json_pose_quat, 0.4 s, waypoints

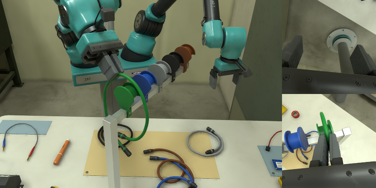R 889 -142 424, 75 30 -59, 48 -86 16, 7. L 628 348 164, 0 0 -100, 0 -100 0, 94. Camera 1469 -240 758, -80 23 -56, 27 96 1
{"right": {"position": [0.889, -0.142, 0.424], "rotation": [0.041, -0.854, -0.257, -0.451], "gripper": 0.007}, "left": {"position": [0.628, 0.348, 0.164], "rotation": [0.000, 1.000, 0.000, 0.000], "gripper": 0.094}}

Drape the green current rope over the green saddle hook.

{"right": {"position": [0.885, -0.146, 0.407], "gripper": 0.000}}
